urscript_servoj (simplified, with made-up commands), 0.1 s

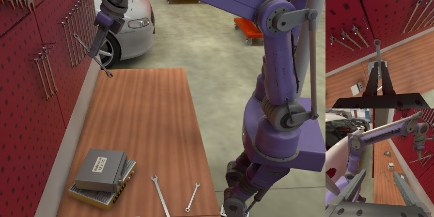R joints 9 -10 63 62 106 76, 292 -17 625, -17 88 -44, 98 20 1, 80. L joints 20 15 65 11 58 156, 576 352 496, 49 4 -87, -1 -100 -5, 8. Torso joints 330. Camera 183 1024 833, 21 -78 -58, -97 -26 0
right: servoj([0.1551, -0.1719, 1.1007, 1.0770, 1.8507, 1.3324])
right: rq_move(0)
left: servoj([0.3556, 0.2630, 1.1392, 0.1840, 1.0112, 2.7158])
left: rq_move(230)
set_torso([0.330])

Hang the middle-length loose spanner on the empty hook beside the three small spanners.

left: servoj([0.3557, 0.3094, 1.1176, 0.1878, 0.9850, 2.8014])
left: rq_move(254)
